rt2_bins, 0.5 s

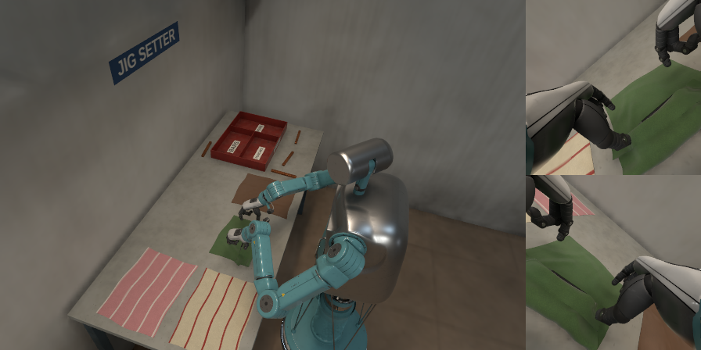R 495 -78 65, -1 11 -99, 100 5 0, 37, tips 15 11 125, 15 83 125, 6 43 74. L 493 77 66, 0 -11 -99, -100 1 0, 37, tips 15 -11 124, 15 -83 125, 6 -44 74. Base. Camera 168 943 1292, 20 -73 -66, -95 -31 6

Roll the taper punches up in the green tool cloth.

0 117 135 123 143 129 126 136 128 124 128 128 131 128 128 128 128 118 114 122 113 128 134 138 128 131 128 128 125 128 128 128 128 128 128 128
